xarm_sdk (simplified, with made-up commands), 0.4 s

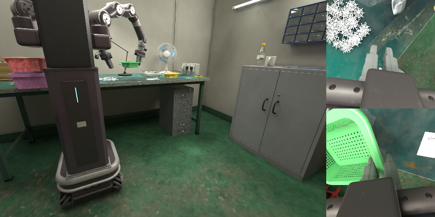R 337 -523 904, -8 25 -97, 35 -90 -26, 17. L 293 -264 881, 21 -39 -90, -89 -46 -1, 15. Base. Camera -1108 -65 963, 84 -43 -32, -45 -89 2
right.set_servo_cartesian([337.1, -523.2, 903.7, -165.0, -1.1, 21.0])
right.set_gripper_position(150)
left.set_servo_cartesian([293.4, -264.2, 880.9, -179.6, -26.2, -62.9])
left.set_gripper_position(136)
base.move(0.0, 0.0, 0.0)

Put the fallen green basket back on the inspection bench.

right.set_servo_cartesian([365.5, -511.2, 854.4, -164.8, -0.7, 28.8])
right.set_gripper_position(81)
left.set_servo_cartesian([294.5, -264.8, 881.0, -179.6, -26.1, -62.9])
left.set_gripper_position(636)
base.move(-0.1, -0.2, 0.0)
